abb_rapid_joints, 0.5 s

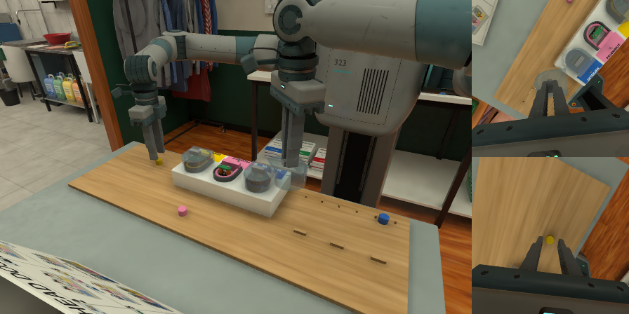R joints 105 75 -105 111 -87 88 104, 505 -476 904, 0 0 -100, -93 -37 0, 36. L joints 105 15 -86 103 -74 95 50, 515 -18 1036, 0 1 -100, -63 -77 0, 12. Torso joints 634. Camera 971 186 1327, -69 -52 -50, -59 81 -3
T_ROB_R: MoveAbsJ [104.5,75.0,-104.8,111.3,-86.8,87.8,103.9], vmax, fine, tool0;
T_ROB_R: g_MoveTo 35.9;
T_ROB_L: MoveAbsJ [105.2,14.8,-85.7,103.4,-74.0,94.6,50.5], vmax, fine, tool0;
T_ROB_L: g_MoveTo 11.8;
Set_torso [633.5];

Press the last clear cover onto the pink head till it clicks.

T_ROB_R: MoveAbsJ [104.2,75.1,-105.0,111.6,-87.3,87.4,104.2], vmax, fine, tool0;
T_ROB_L: MoveAbsJ [112.4,-2.1,-80.7,83.3,-68.6,100.3,21.2], vmax, fine, tool0;
T_ROB_L: g_MoveTo 0.0;
